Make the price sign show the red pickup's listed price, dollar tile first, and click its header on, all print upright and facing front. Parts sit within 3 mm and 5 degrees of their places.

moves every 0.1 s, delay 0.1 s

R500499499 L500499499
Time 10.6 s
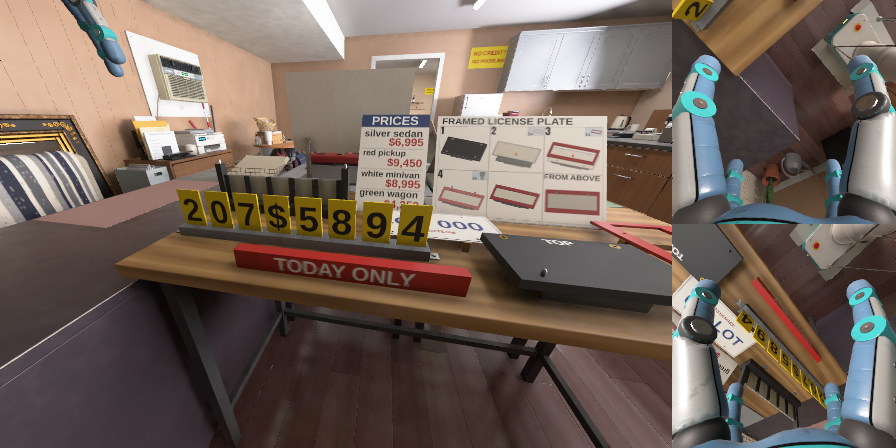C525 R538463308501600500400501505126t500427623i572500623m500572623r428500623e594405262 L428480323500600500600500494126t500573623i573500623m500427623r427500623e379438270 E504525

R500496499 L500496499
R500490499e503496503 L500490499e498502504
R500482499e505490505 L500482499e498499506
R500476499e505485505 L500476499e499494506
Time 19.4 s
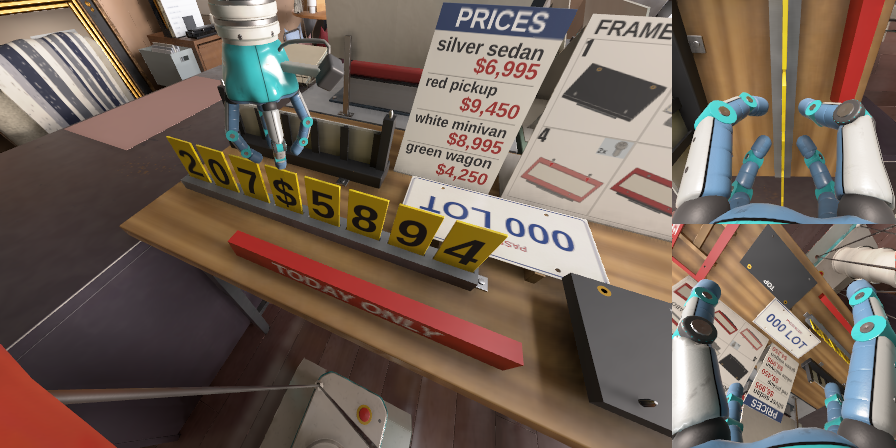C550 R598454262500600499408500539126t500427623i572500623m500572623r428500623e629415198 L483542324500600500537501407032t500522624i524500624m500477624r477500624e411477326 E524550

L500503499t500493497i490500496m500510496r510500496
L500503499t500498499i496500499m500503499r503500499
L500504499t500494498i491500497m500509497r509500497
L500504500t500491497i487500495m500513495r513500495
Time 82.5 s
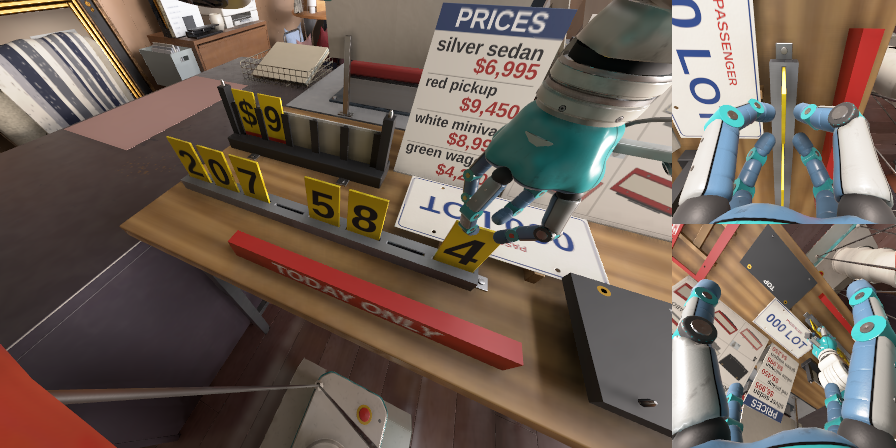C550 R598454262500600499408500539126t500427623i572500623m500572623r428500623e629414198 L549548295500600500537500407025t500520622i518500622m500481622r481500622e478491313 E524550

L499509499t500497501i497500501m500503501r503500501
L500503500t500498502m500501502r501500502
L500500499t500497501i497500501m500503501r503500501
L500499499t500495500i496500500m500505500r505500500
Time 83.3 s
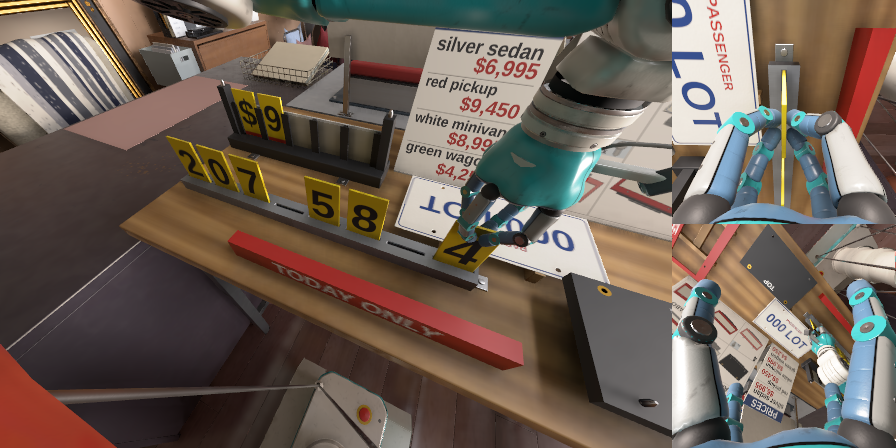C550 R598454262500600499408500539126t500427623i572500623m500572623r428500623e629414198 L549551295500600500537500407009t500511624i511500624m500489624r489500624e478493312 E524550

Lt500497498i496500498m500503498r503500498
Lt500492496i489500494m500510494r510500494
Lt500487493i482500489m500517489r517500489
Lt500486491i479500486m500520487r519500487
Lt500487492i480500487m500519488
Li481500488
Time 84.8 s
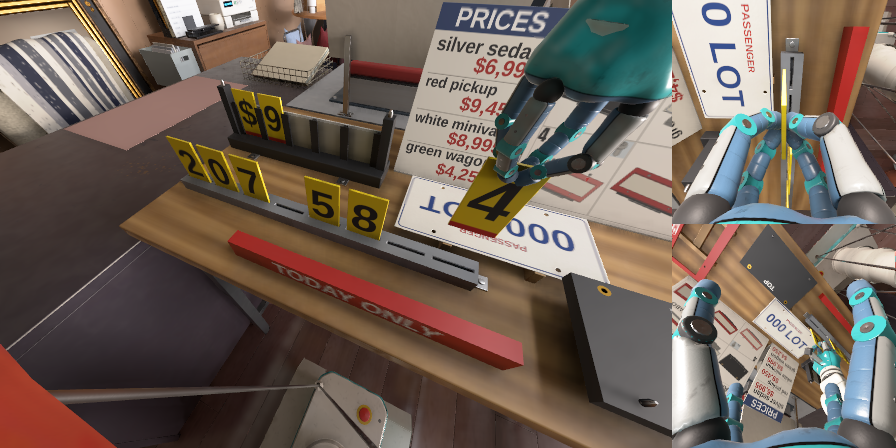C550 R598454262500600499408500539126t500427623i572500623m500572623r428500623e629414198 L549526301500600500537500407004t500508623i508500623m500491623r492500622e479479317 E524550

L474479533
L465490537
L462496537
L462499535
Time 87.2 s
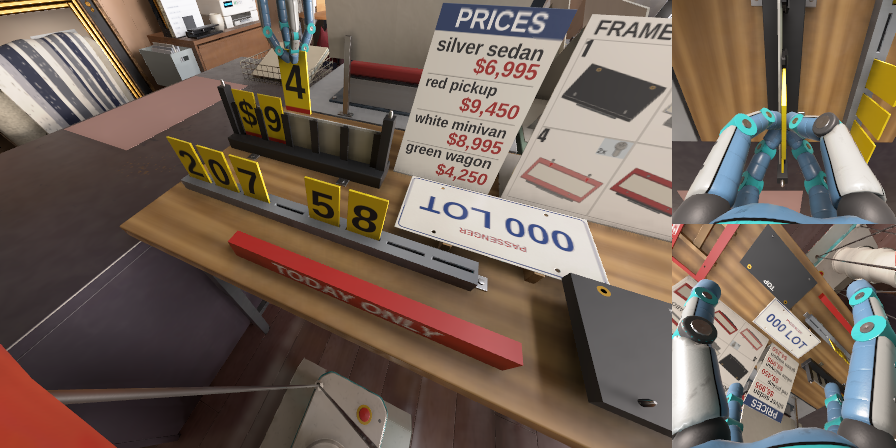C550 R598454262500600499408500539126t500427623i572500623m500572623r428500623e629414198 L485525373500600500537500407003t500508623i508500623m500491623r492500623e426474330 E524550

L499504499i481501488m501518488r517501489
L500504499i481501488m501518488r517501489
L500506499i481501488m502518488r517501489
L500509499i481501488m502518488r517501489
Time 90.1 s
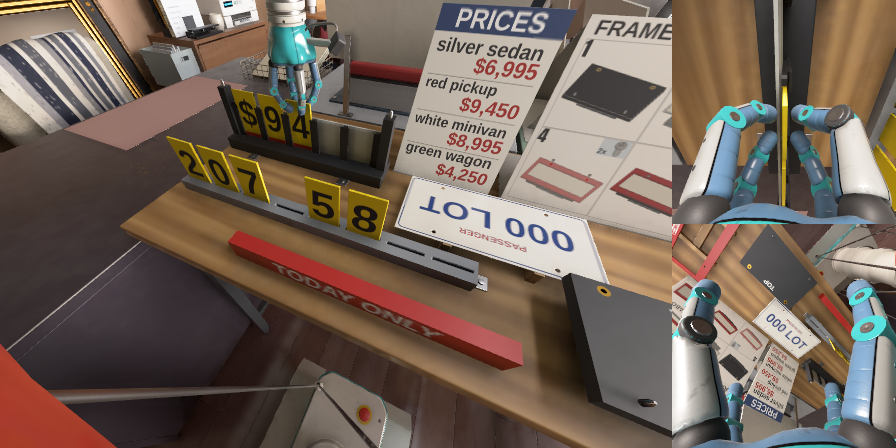C550 R598454262500600499408500539126t500427623i572500623m500572623r428500623e629414198 L485546373501600501536501407023t500518623i518500623m500482623r482500623e427484328 E524550

L500486499m500497500r497500500
L500475497
L503472485
L506476472
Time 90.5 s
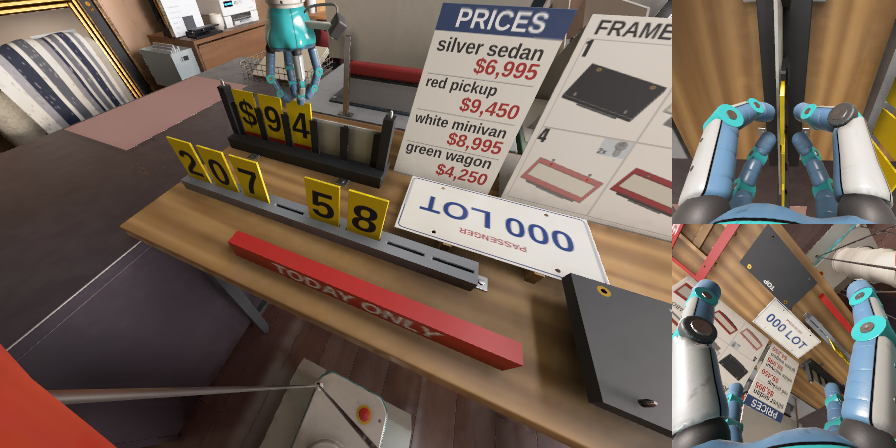C550 R598454262500600499408500539126t500427623i572500623m500572623r428500623e629414198 L486537370501600501536501407028t500521623i520500623m500479623r479500623e425480329 E524550

L510487459499499500500
L512497451e493509497
L513502448
L513503447
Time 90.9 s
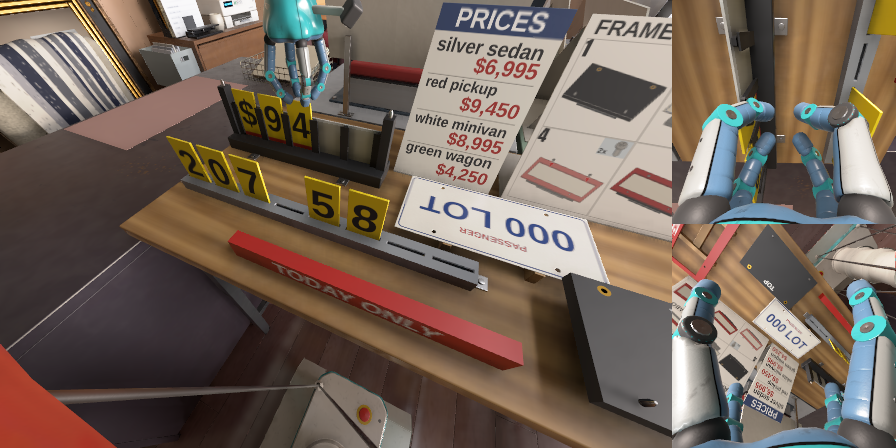C550 R598454262500600499408500539126t500427623i572500623m500572623r428500623e629414198 L491535350501600501537500407028t500521623i521500623m500479623r479500623e421482328 E524550

L513503447499500501500
L514503446
L514503447
L512506451
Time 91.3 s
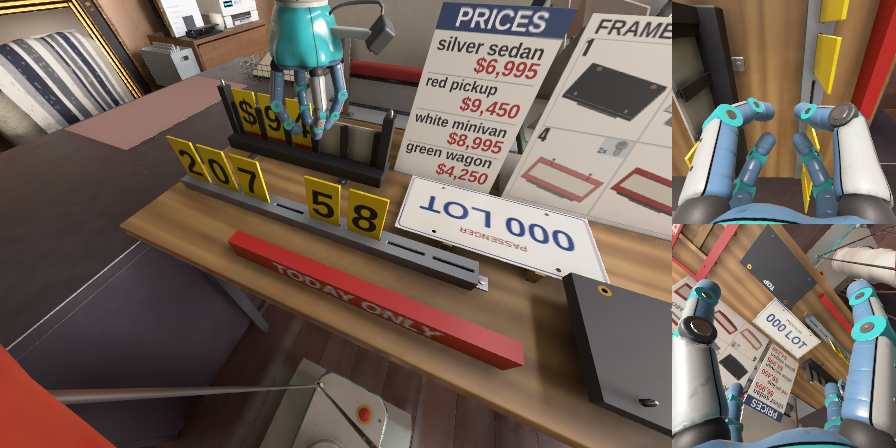C550 R598454262500600499408500539126t500427623i572500623m500572623r428500623e629414198 L497536327500600500537500407028t500521623i521500623m500479623r479500623e424486327 E524550

L509514464
L505519479
L501514491
hold
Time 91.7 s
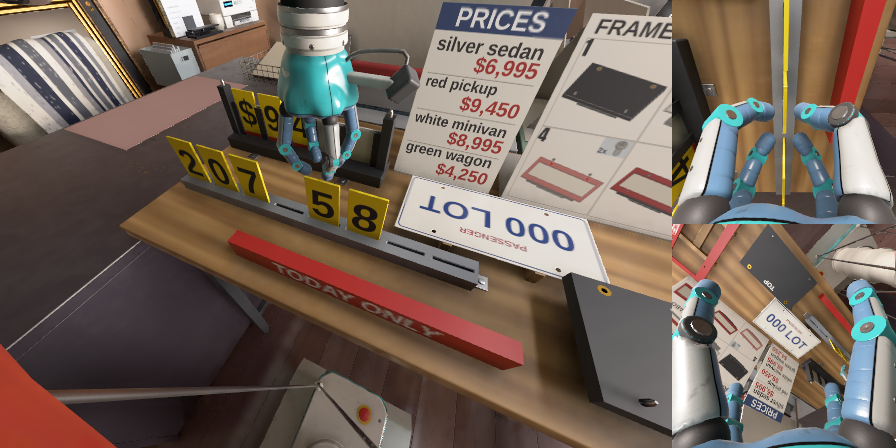C550 R598454262500600499408500539126t500427623i572500623m500572623r428500623e629414198 L499543317500600500537500407028t500521623i521500623m500479623r479500623e427491325 E524550

hold
L500498500
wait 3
L500499500
hold
hold
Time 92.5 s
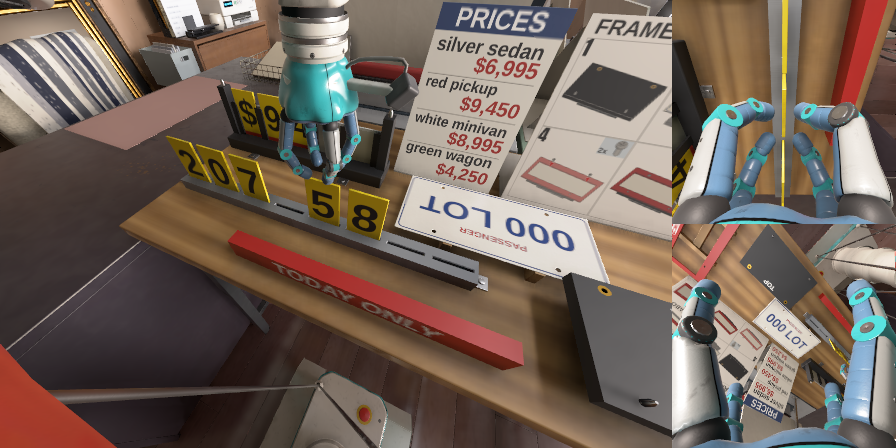C550 R598454262500600499408500539126t500427623i572500623m500572623r428500623e629414198 L500543317500600500537500407028t500521623i521500623m500479623r479500623e427491325 E524550

hold
L500506499t500499500i498500500m500502500r502500500
L499513499t500495498i493500497m500508497r507500497
L499515499t500495500i496500500m500505500r505500500
L500514499i496500501
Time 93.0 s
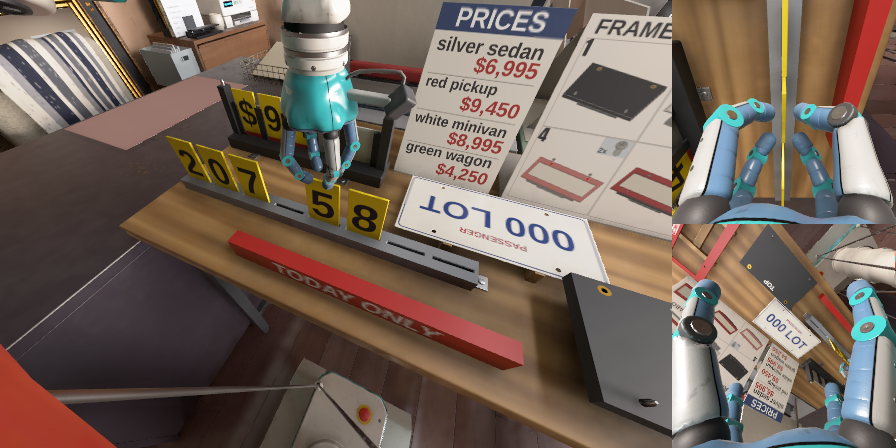C550 R598454262500600499408500539126t500427623i572500623m500572623r428500623e629414198 L499547317500600500537500407022t500519622i517500622m500483622r482500622e427494324 E524550

L500509499t500498501m500502501r502500501
L500503499t500496501i496500501m500504501r503500501
Lt500496500i495500500m500504500r504500500
Lt500495500i494500499m500505500r504500500
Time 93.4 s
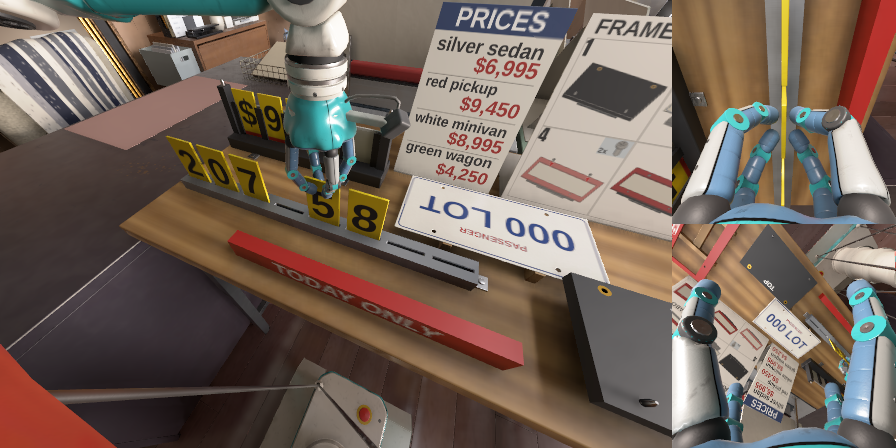C550 R598454262500600499408500539126t500427623i572500623m500572623r428500623e629414198 L500551317500600500537500407015t500515623i515500624m500486623r485500623e427495324 E524550

Lt500495500i494500500m500505500r505500500
Lt500495500i494500500m500505500r505500500
Lt500501500i499500500m500506500r505500500
Lt500497498i495500497m500505497r504500498
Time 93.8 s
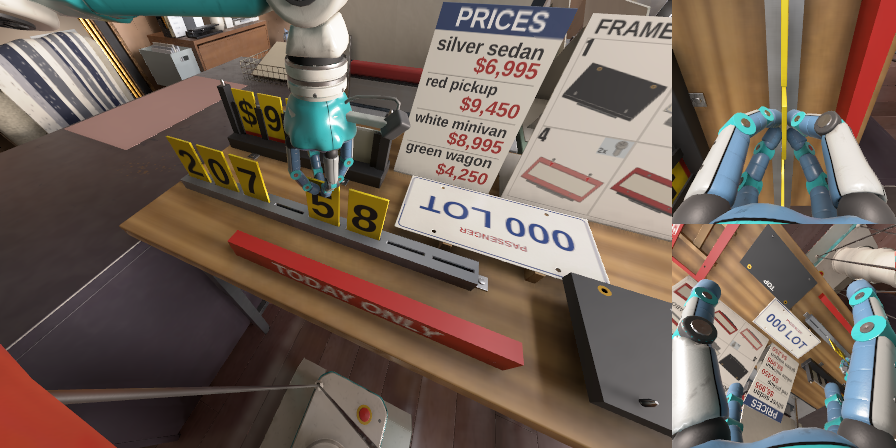C550 R598454262500600499408500539126t500427623i572500623m500572623r428500623e629414198 L500551317500600500537500407008t500510624i510500624m500490624r489500624e427495324 E524550

L499497500t500491495i487500492m500512493r511500493
L500487500t500486492i481500488m500518488r518500488
L501473500t500486491i480500487m500519487r519500487
L502461503t500487492i481500488r518500489
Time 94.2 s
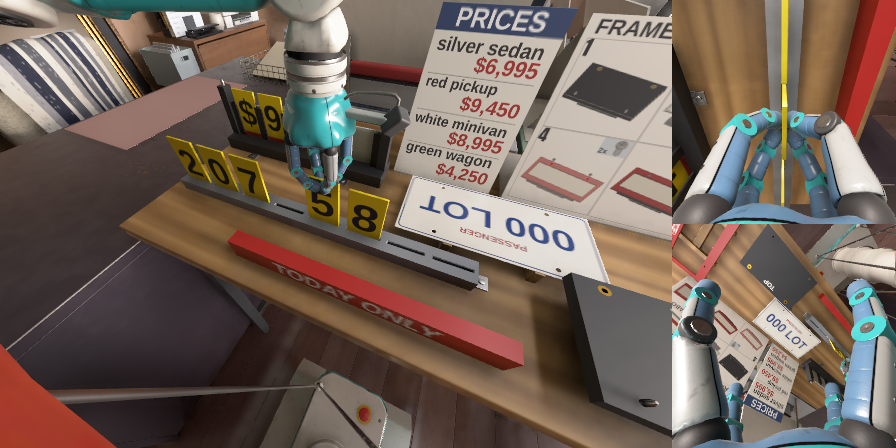C550 R598454262500600499408500539126t500427623i572500623m500572623r428500623e629414198 L500547317500600500537500407004t500509623i508500623m500492623r491500622e427492325 E524550

L503454508e505480508
L504450515
L504454523e504467510
L502466535e502467508
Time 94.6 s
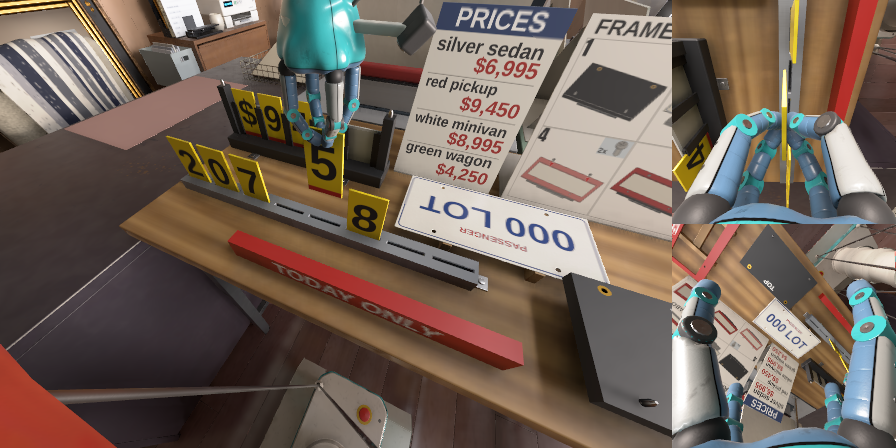C550 R598454262500600499408500539126t500427623i572500623m500572623r428500623e629414198 L501528322500600500537500407003t500509622i508500623m500492623r491500622e429481329 E524550

L499479546e499476505
L497491552
L495498553
L496500554
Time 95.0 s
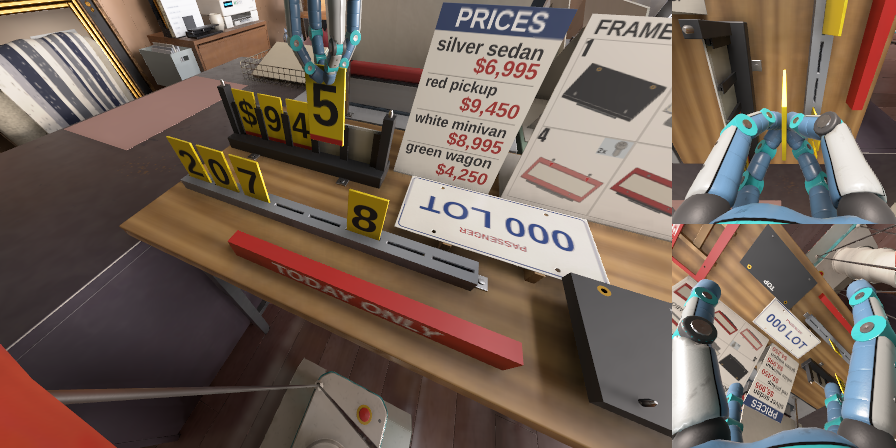C550 R598454262500600499408500539126t500427623i572500623m500572623r428500623e629414198 L501521342500600499537500407003t500509622i508500623m500492623r491500622e430474331 E524550

L498502552
L502505542
L505507529
L504505515
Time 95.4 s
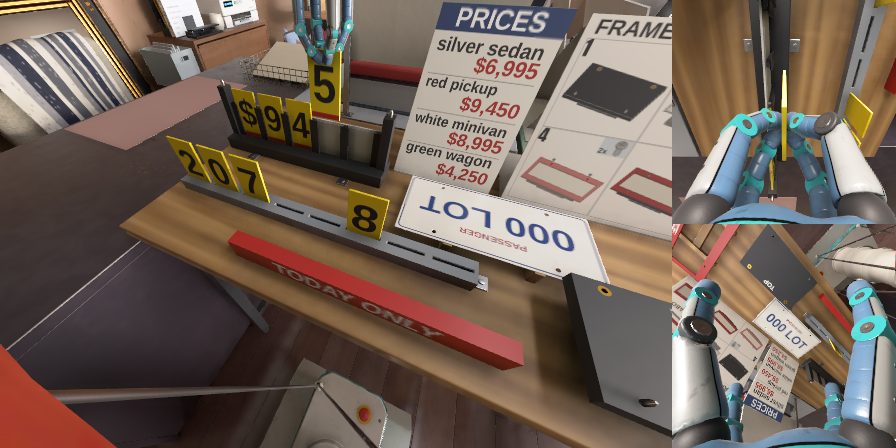C550 R598454262500600499408500539126t500427623i572500623m500572623r428500623e629414198 L501523363500600499537499407003t500509622i508500623m500492623r491500622e436473331 E524550

hold
hold
hold
hold
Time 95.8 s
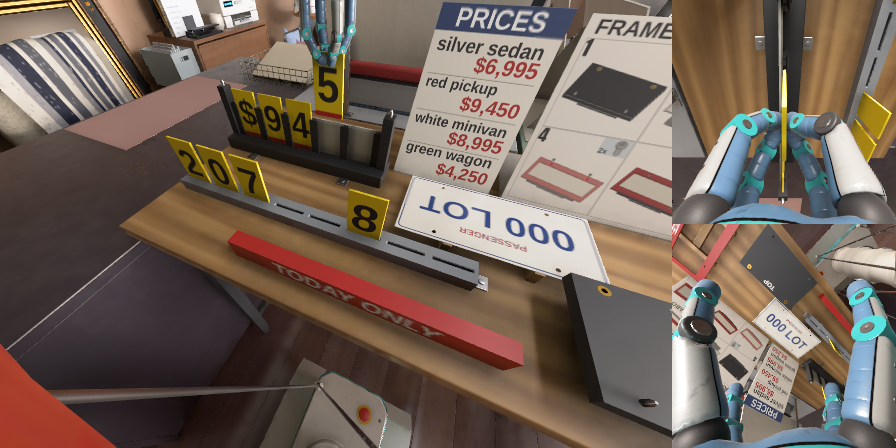C550 R598454262500600499408500539126t500427623i572500623m500572623r428500623e629414198 L501524366500600500537500407003t500509622i508500623m500492623r491500622e437473331 E524550

hold
L500502500
L500506500500500499500
L500506499
L500505499
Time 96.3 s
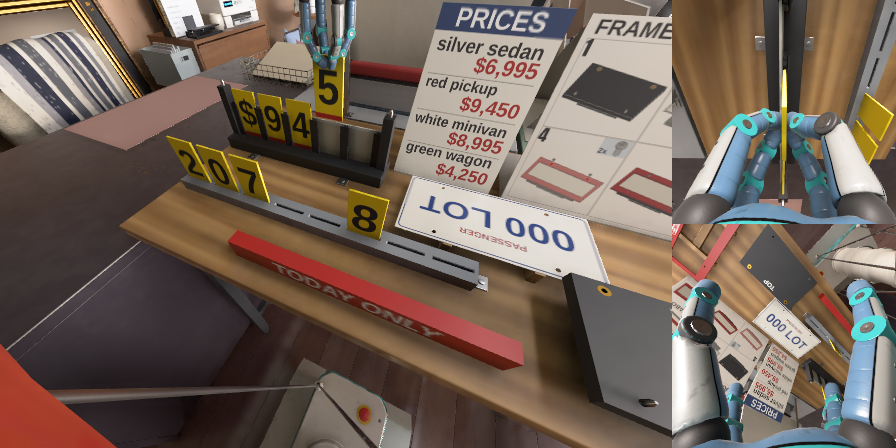C550 R598454262500600499408500539126t500427623i572500623m500572623r428500623e629414198 L501526366501600500537500407003t500509622i508500623m500492623r491500622e437474331 E524550

L500506499
L500509499
L499514499
L499519499
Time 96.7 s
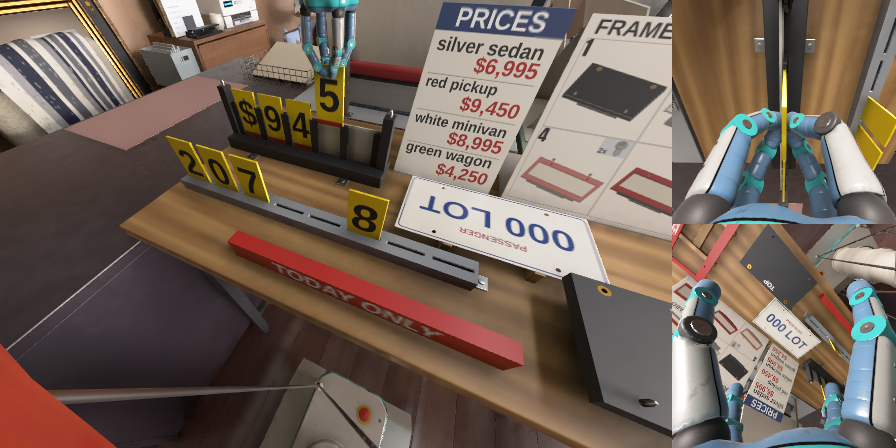C550 R598454262500600499408500539126t500427623i572500623m500572623r428500623e629414198 L502530366501600500537499407003t500509622i508500623m500492623r491500622e438476331 E524550

L499522500
L500524499
L500522499
L499517500
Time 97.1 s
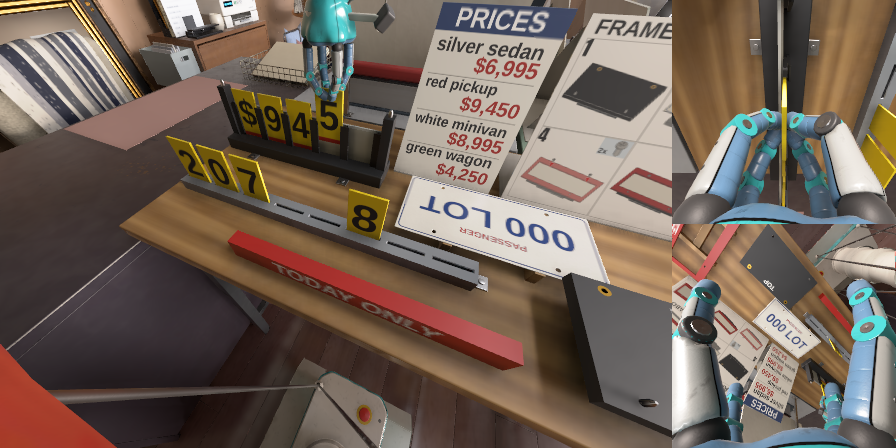C550 R598454262500600499408500539126t500427623i572500623m500572623r428500623e629414198 L502540366501600500537499407003t500509622i508500623m500492623r491500622e439481329 E524550

L499512499
L500507499t500488493i482501488r517501489
L500503499i482501488r517501489
Li482501488r517501489
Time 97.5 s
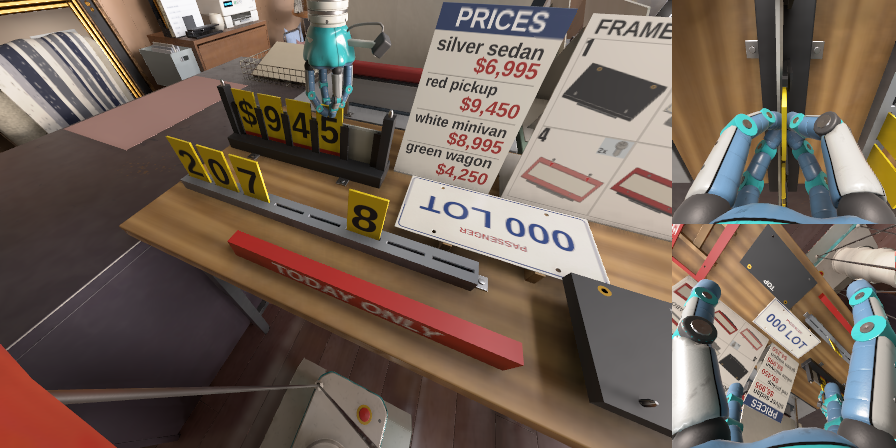C550 R598454262500600499408500539126t500427623i572500623m500572623r428500623e629414198 L502545366501600500537499407003t500509622i508500622m500492622r491500622e439483329 E524550

Li482501489r517501489
Li482501489r517501489
Lt500491495i486501492m500514492r513501492
Lt500497499i495500498m500505498r505500498
Lt500501500i501500500m500499500r499500500
Lt500502500i502500500m500498500r498500500
Lt500503499i503500499m500497499r497500499
Lt500504499i504500499m500496499r496500499
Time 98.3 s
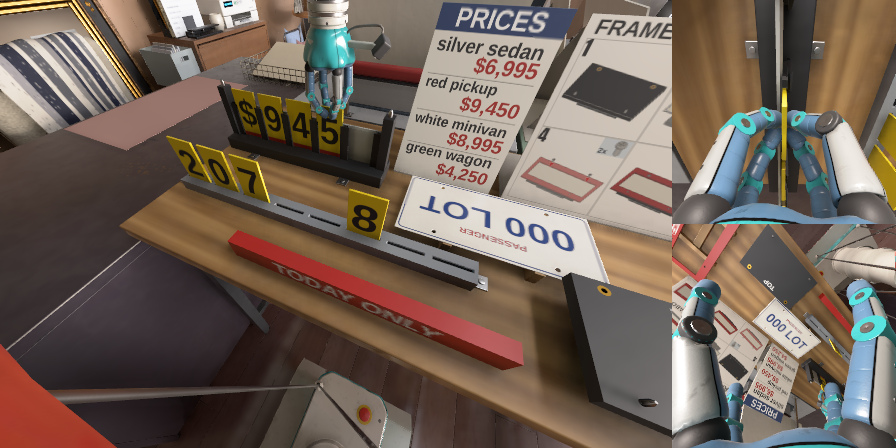C550 R598454262500600499408500539126t500427623i572500623m500572623r428500623e629414198 L502545366501600500537500407008t500511623i510500623m500490623r489500623e439483329 E524550

Lt500507500i508500500m500492500r493500500
Lt500507501i508500501r493500501
Lt500504501i505500501m500495501r496500501
hold
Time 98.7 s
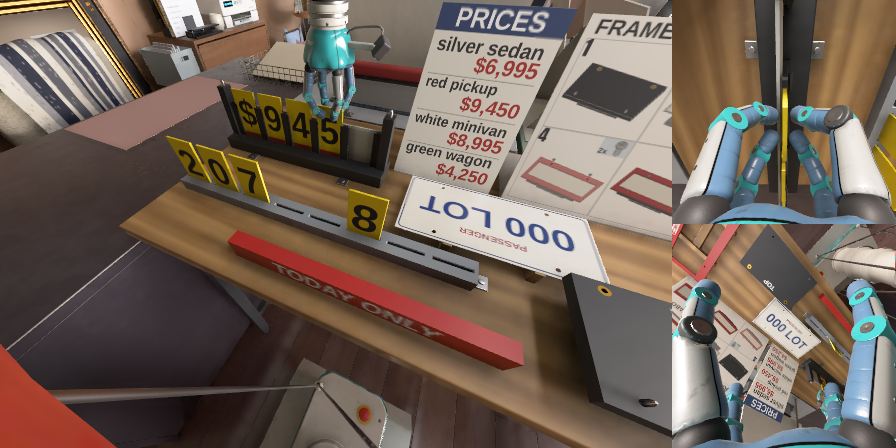C550 R598454262500600499408500539126t500427623i572500623m500572623r428500623e629414198 L502546366501600500537500407022t500518623i518500623m500483623r482500623e439483329 E524550

L500496500t500503500i503500500m500496500r497500500
L500486499i503500500
L497475498t500502500m500497500r497500500
L486472493
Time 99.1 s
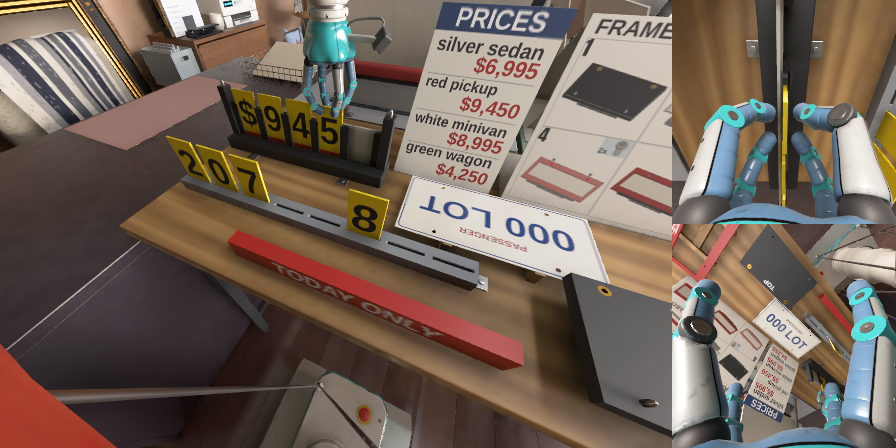C550 R598454262500600499408500539126t500427623i572500623m500572623r428500623e629414198 L501540365501600500537500407028t500521623i520500623m500480623r480500623e438480329 E524550

L473476486
L461487480
L454497476
L451502475
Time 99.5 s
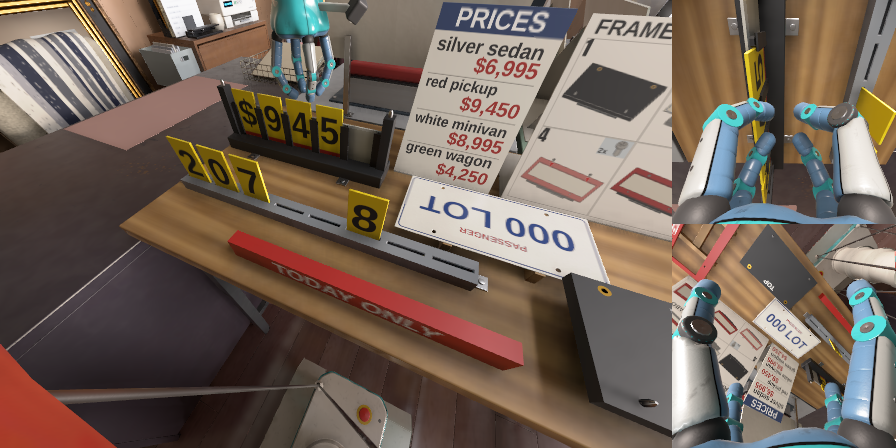C550 R598454262500600499408500539126t500427623i572500623m500572623r428500623e629414198 L486535358501600500537500407028t500521623i521500623m500479623r479500623e419477328 E524550

L451503475
L452503475e452496481
L452503474499500501500e454495478
L451503474
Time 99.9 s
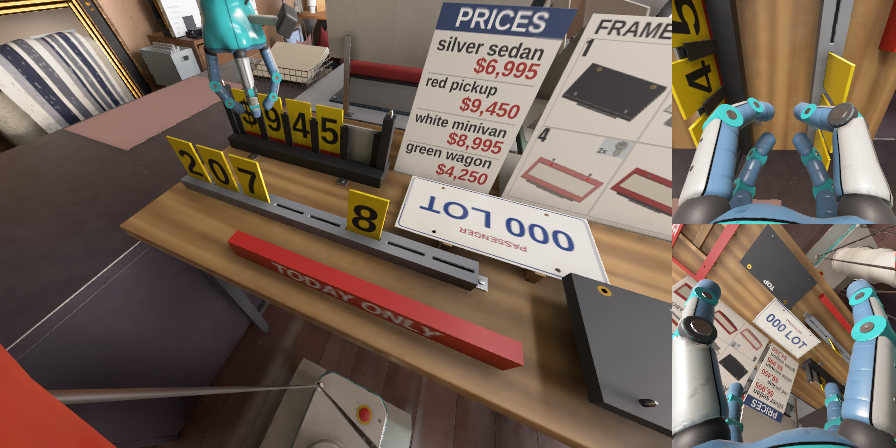C550 R598454262500600499408500539126t500427623i572500623m500572623r428500623e629414198 L465537347501600500537500407028t500521623i521500623m500479623r479500623e397476320 E524550

L454505476
L467513483
L482520491
L493515496
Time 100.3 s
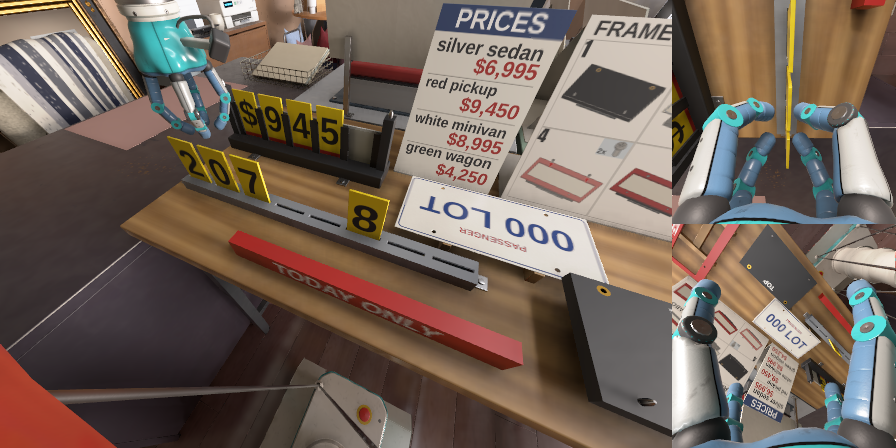C550 R598454262500600499408500539126t500427623i572500623m500572623r428500623e629414198 L450542339501600500537499407028t500521623i521500623m500479623r479500623e385473312 E524550

hold
hold
hold
L500505499t500499500i498500500m500502500r501500500
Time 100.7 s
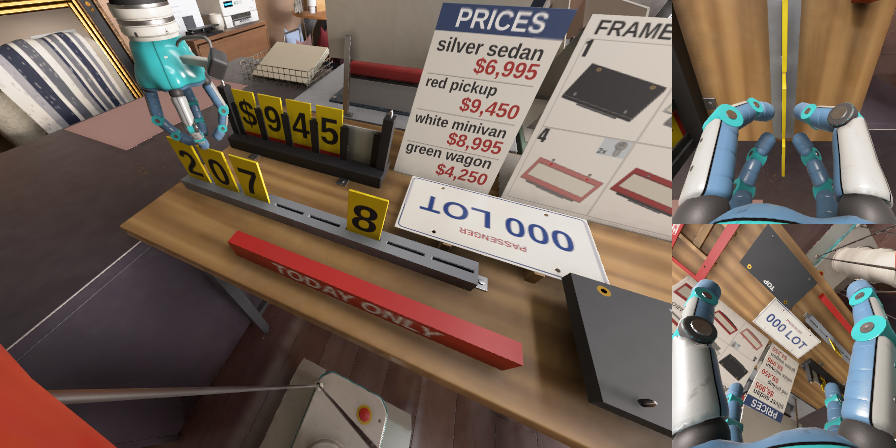C550 R598454262500600499408500539126t500427623i572500623m500572623r428500623e629414198 L450544339500600499537499407028t500521623i521500623m500479623r479500623e385473311 E524550

L500512499t500495498i492500497m500507497r507500497
L500515499t500495500i495500500m500505500r504500500
L500514499i496500500
L500509499t500497501i498500501m500502501r501500501
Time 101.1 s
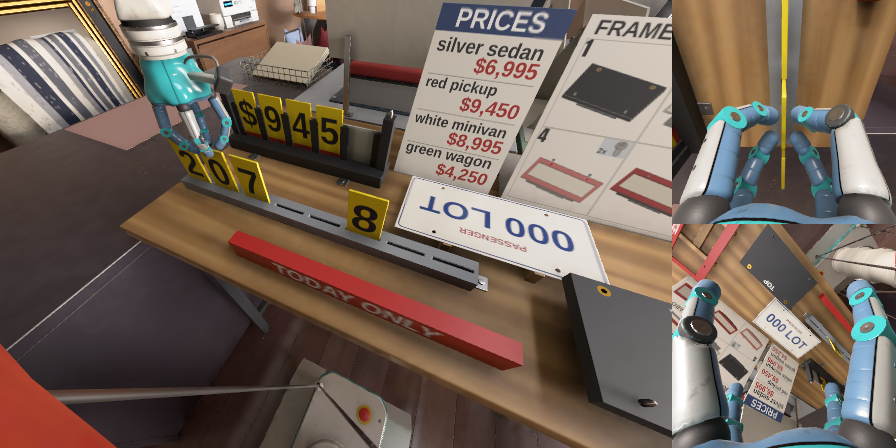C550 R598454262500600499408500539126t500427623i572500623m500572623r428500623e629414198 L450550339500600499537499407019t500516623i516500623m500484622r483500622e386477311 E524550

L500503500501500500500t500496501i496500501m500503501r503500501
L500500499t500495500i496500500m500504500r504500500
Lt500495500i495500500m500504500r504500500
L499499499t500494500i494500500m500505500r505500500
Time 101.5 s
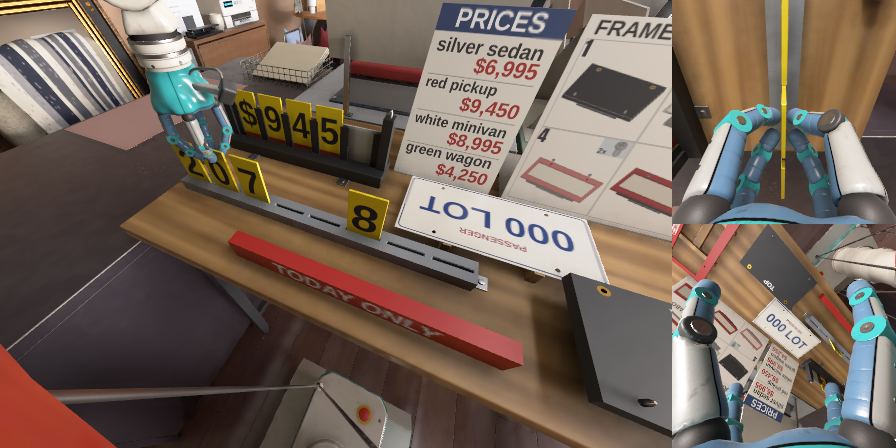C550 R598454262500600499408500539126t500427623i572500623m500572623r428500623e629414198 L450551339500600500537500407011t500512623i512500623m500487623r486500623e386477311 E524550

L499499500t500495500m500505500r504500500
Lt500500499i500500499m500505500r505500500
Lt500501499i501500499m500500499r505500500
L500498500t500497498i496500498m500503498r501500499
